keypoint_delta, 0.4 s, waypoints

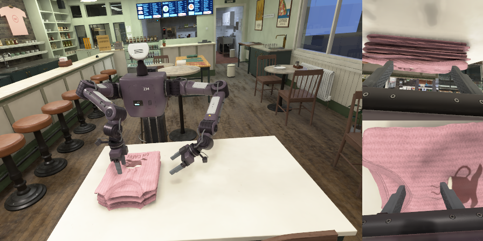R -338 618 833, 0 100 0, -1 0 100, 65. L -86 645 865, -82 57 -1, 1 0 -100, 109. Base. Camera 752, -3 42 91, 100 7 0

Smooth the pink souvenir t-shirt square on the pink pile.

R466472506500500457499500543 L500500500 B500500500
